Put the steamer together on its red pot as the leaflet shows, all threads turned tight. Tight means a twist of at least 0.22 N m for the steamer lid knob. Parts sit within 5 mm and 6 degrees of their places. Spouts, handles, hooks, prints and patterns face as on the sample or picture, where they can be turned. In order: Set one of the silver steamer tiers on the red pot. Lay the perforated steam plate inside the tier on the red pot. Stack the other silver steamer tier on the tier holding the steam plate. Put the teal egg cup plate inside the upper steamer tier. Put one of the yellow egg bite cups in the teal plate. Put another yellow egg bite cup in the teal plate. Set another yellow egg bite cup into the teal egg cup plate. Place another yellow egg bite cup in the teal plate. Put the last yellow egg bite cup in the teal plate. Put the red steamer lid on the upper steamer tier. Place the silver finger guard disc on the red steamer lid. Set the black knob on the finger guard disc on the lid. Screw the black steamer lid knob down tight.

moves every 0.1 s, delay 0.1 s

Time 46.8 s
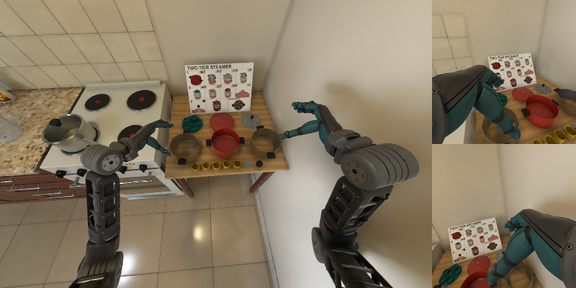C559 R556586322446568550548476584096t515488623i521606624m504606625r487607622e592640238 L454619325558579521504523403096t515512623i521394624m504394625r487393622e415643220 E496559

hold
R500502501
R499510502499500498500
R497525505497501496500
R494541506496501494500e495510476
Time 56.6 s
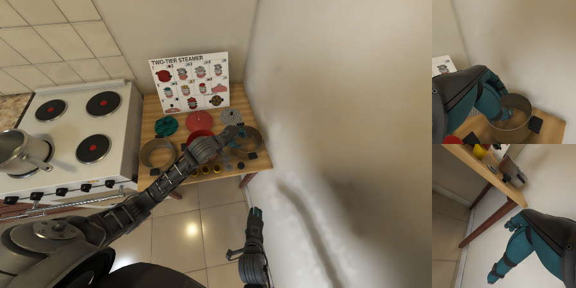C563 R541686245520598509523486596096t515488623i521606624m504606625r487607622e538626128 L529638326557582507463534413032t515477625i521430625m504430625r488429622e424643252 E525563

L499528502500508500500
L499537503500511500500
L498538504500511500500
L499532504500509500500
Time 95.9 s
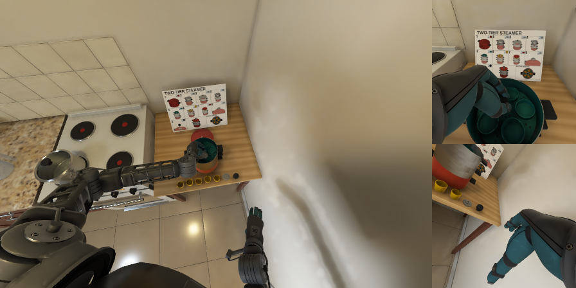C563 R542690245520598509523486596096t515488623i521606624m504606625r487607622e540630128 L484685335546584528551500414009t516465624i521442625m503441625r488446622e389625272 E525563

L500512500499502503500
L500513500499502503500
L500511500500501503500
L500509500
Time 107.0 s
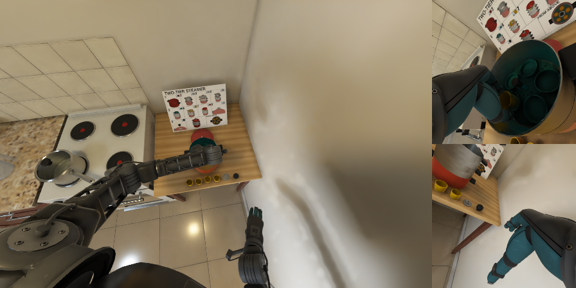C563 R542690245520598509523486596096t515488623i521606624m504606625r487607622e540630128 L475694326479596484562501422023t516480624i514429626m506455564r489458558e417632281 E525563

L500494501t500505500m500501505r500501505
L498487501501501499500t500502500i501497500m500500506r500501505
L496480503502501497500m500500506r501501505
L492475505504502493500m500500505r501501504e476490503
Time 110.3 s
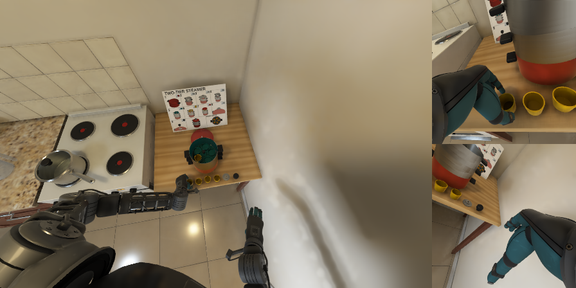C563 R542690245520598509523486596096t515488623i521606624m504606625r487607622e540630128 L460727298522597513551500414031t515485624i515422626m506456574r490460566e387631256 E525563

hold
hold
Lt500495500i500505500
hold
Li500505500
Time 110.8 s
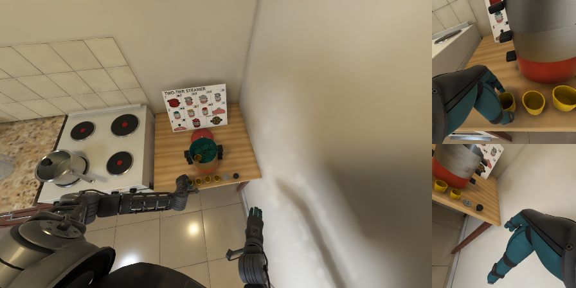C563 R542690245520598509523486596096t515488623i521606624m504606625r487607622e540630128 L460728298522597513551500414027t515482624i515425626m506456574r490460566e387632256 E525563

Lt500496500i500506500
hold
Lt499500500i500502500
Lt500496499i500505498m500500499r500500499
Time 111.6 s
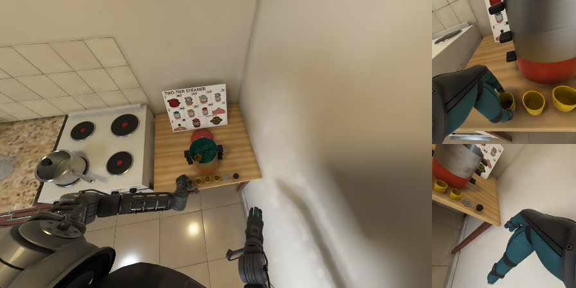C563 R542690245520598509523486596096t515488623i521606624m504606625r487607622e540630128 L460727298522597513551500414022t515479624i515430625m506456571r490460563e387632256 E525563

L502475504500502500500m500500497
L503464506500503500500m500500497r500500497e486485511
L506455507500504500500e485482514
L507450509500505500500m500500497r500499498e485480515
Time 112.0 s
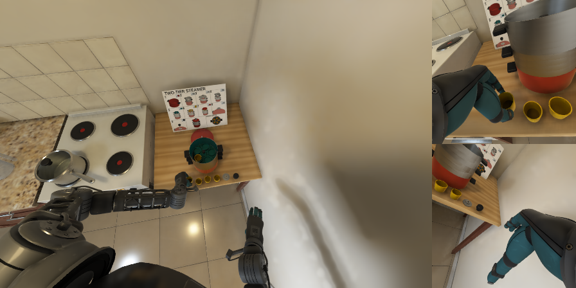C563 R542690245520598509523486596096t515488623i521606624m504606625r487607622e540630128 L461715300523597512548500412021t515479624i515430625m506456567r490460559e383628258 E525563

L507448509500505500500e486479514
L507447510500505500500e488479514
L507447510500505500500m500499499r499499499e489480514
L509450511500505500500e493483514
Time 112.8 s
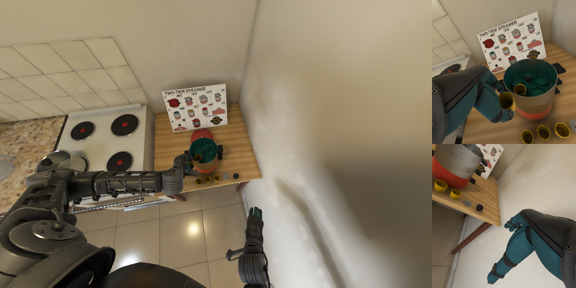C563 R542690245520598509523486596096t515488623i521606624m504606625r487607622e540630128 L470676310524597509535500406022t515479624i515430625m506455564r489458557e376615269 E525563

L540495531500504500500e533521516
L539502533500504500500e536519517
L536509534500505500500e534515515
L529518533500505500500e529512511
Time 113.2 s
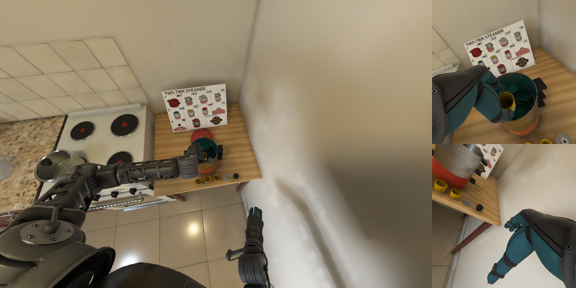C563 R543690245520597509523486596096t515488623i521606624m504606625r487607622e540630128 L486675323525597507528499404022t515479624i515430625m506455564r489458557e389622276 E525563

L521526532501505499500e523508508
L513529527501504499500
L507528521500503500500
L504521513500502500500
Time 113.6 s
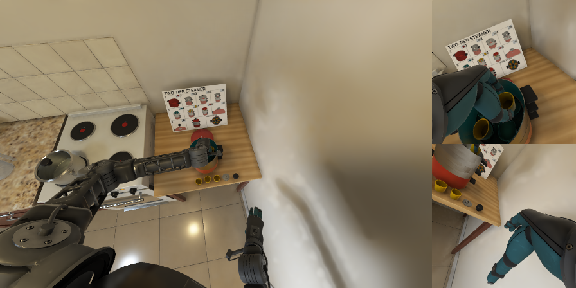C563 R542690245520598509523486596096t515488623i521606624m504606625r487607622e540630128 L494685335525597505522500402022t515479624i515430625m506455564r489458557e400626280 E525563

hold
L500502501
hold
hold
L499503500
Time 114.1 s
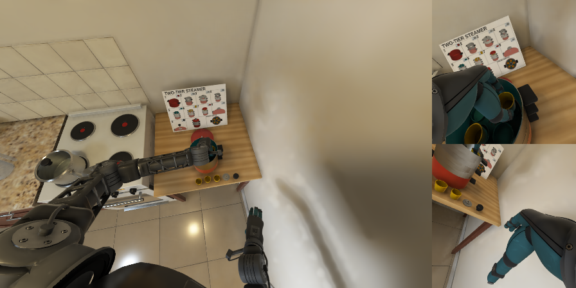C563 R542690245520598509523486596096t515488623i521606624m504606625r487607622e540630128 L495689337526597505521500402022t515479624i515430625m506455564r489458557e402628280 E525563

L499506500500500501500
L500509500
L501511500500500501500
L500511500
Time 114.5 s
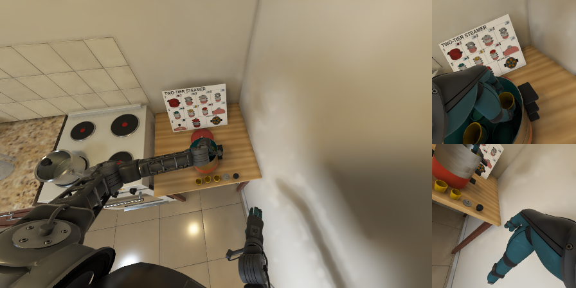C563 R542690245520598509523486596096t515488623i521606624m504606625r487607622e540630128 L495691338525597505521500402022t515479624i515430625m506455564r489458557e403628279 E525563

L499509500
L500505500
hold
hold
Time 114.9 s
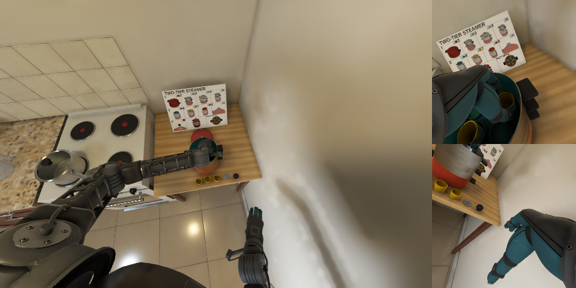C563 R542690245520598509523486596096t515488623i521606624m504606625r487607622e540630128 L495695338524597505521500402022t515479624i515430625m506455564r489458557e404629279 E525563

hold
Lt500496500i500503500
L500499500t499500500i500501500
Lt500502500i500498500
L500498500t500504500i500496500
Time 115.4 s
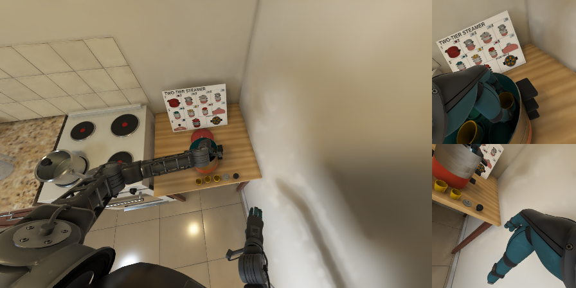C563 R542690245520598509523486596096t515488623i521606624m504606625r487607622e540630128 L495694338524597505521500402023t515479625i515429626m506455564r489458557e404629279 E525563

L500497500t500505500i500494500m500501502r500501502
L499493499i500495500m500501505r500501505
L496486496500501501500t500502500m500500506r500501506
L492478490m500500506r500501505
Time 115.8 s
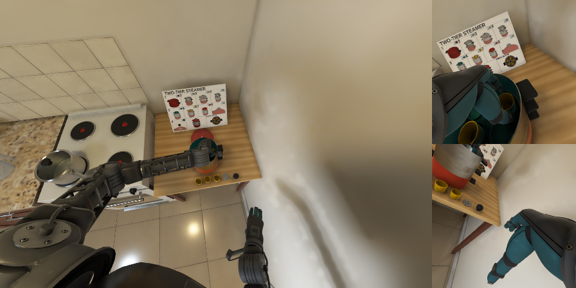C563 R542690245520598509523486596096t515488623i521606624m504606625r487607622e540630128 L495693337524597505521500402030t515484624i515423626m506456566r490459560e403629279 E525563

L486472481500502503500m500500505r500501504e479487502
L481469472500504504500
L477472465500506506500
L476480459500508507500m500500501
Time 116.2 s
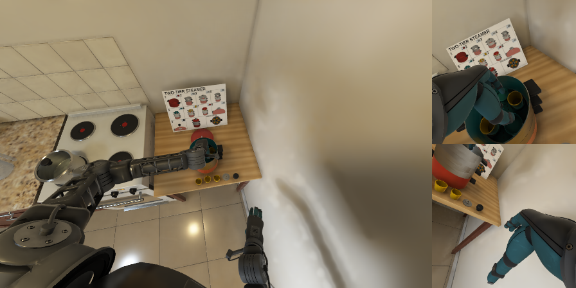C563 R542690245520598509523486596096t515488623i521606624m504606625r487607622e540630128 L489682330521598505518501402031t515485624i515422626m506456573r490460565e395624279 E525563

L478493454500510509500
L481504451501512512500e483491493
L484513450501513513500
L486519453501514513500
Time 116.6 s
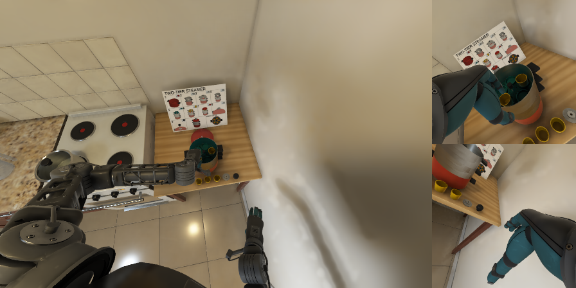C563 R542690245520598509523486596096t515488623i521606624m504606625r487607622e540630128 L480678311508600504504503400031t515485624i515422626m506456574r490460566e385619276 E525563

L489529464500513512500
L493538477500512511500
L498547492500510510500
L500553502500509509500e517515499
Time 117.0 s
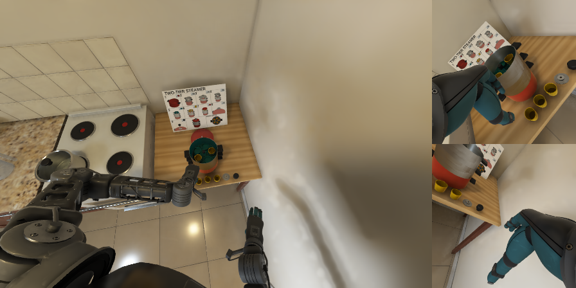C563 R542690245520598509523486596096t515488623i521606624m504606625r487607622e540630128 L474690296492600505484504401031t515485624i515422626m506456574r490460566e385621272 E525563

L502556508501508508500e521516501
L503555510501508508500
L503547508500507507500
L502536506500506505500
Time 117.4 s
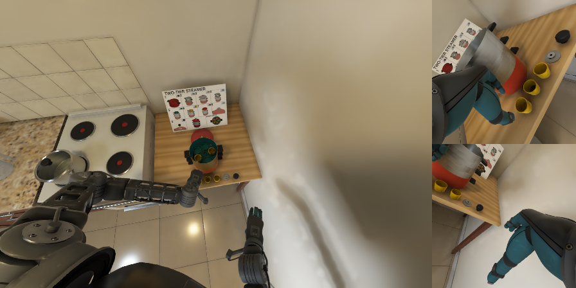C563 R542690245520598509523486596096t515488623i521606624m504606625r487607622e540630128 L474712298480598507472502404031t515485624i515422626m506456574r490460566e393628271 E525563

L500520504
hold
hold
L500500500
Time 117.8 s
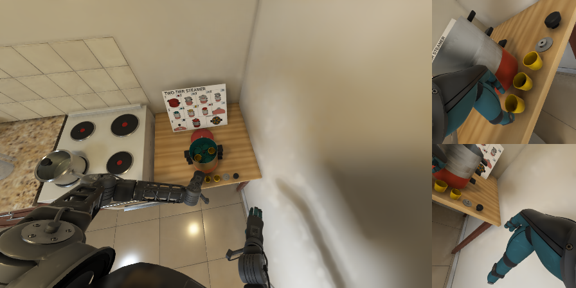C563 R542690245520598509523486596096t515488623i521606624m504606625r487607622e540630128 L475722300476597509467500406031t515485624i515422626m506456574r490460566e397631270 E525563

hold
L500502500
L500504499
L500507499
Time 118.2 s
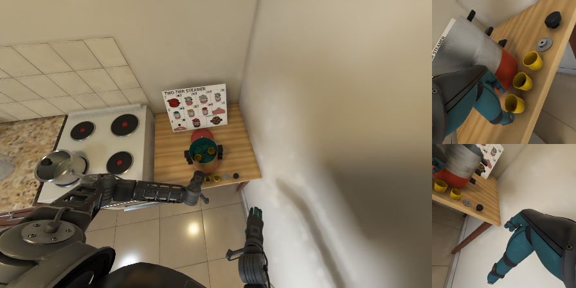C563 R542690245520598509523486596096t515488623i521606624m504606625r487607622e540630128 L475722300476597509467500406031t515485624i515422626m506456574r490460566e397631270 E525563

L500510499
L499511500
L500510500
L500506500
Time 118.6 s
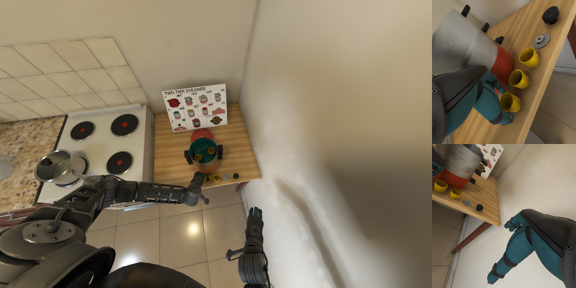C563 R542690245520598509523486596096t515488623i521606624m504606625r487607622e540630128 L475726300476597509467500406031t515485624i515422626m506456574r490460566e398633269 E525563

hold
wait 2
Lt500495500i500505500
hold
Lt500495500i500505500
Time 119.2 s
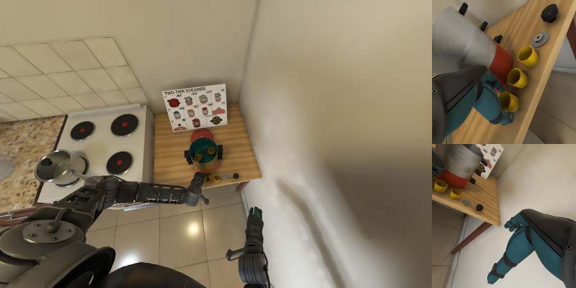C563 R542690245520598509523486596096t515488623i521606624m504606625r487607622e540630128 L475727300476597509467500406030t515484624i515423626m506456574r490460566e399633269 E525563

Lt500495500i500506500
Lt500496500
Lt500496500i500506500
Lt500497499i500504499
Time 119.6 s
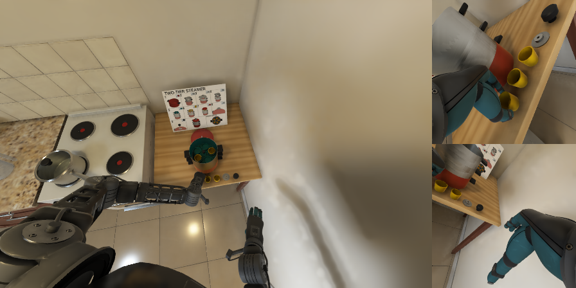C563 R542690245520598509523486596096t515488623i521606624m504606625r487607622e540630128 L475727300476597509467500406022t515479625i515429626m506456574r490460566e399633269 E525563

Lt501493498i501507498m500500497r501499497
L500499500r501500497
L500496500t501491499i501508499m500500497r500500497
L500491500m500500497r500500497
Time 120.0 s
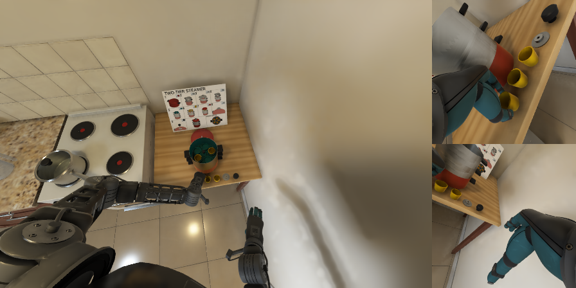C563 R542690245520598509523486596096t515488623i521606624m504606625r487607622e540630128 L475727300476597509467500406020t515478624i515430625m507456572r490460563e399633269 E525563

L500480500t500492499m500500497e493492507
L499469500i501509498m500500497r500500497
L499457500
L499450500m500500497r500499498
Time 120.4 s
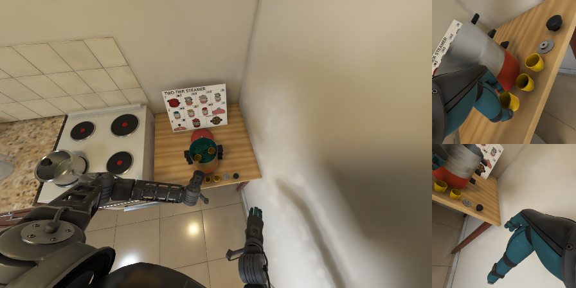C563 R542690245520598509523486596096t515488623i521606624m504606625r487607622e540630128 L475717300476597509467500406020t515478624i515430626m507456568r490460560e396630271 E525563

L499446500500501500500
L498446501e486481511
L498446500m500499499r500499499e488481512
L499447501
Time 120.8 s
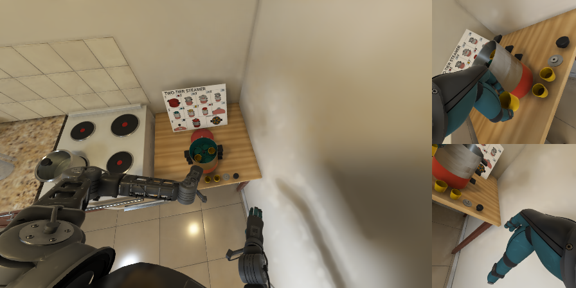C563 R542690245520598509523486596096t515488623i521606624m504606625r487607622e540630128 L474695300476597509466501406020t515478624i515431626m507456565r490459558e389623274 E525563

L499452507500501501500
L499460515500502501500
L499473528500504500500
L499485539499505500500
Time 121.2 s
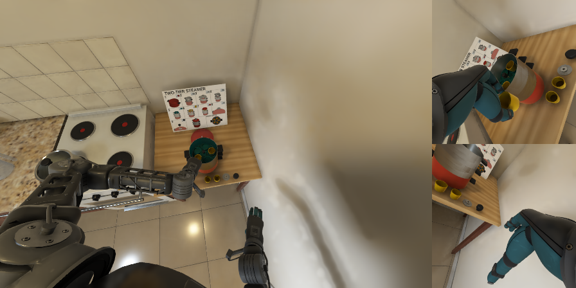C563 R542690245520598509523486596096t515488623i521606624m504606625r487607622e540630128 L473678303476597510464500407021t515478624i515431626m507455565r490458558e385616278 E525563

L499493549500505500500
L500497553500506500500e500485512
L500503551500507500500e501488511
L499509547500507500500e503493509
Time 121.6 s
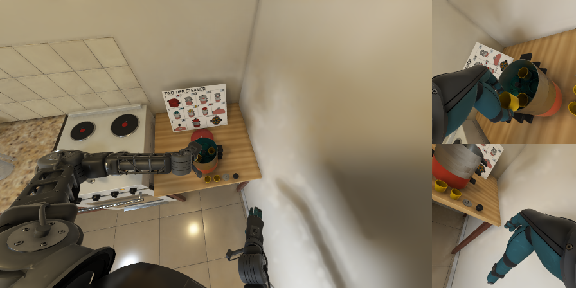C563 R542690245520598509523486596096t515488623i521606624m504606625r487607622e540630128 L473674324477597511456500410021t515478624i515431626m507455565r490458558e384610283 E525563

L500520537500507500500
L500528527500507500500
L501532516501506499500
L500530508501505499500
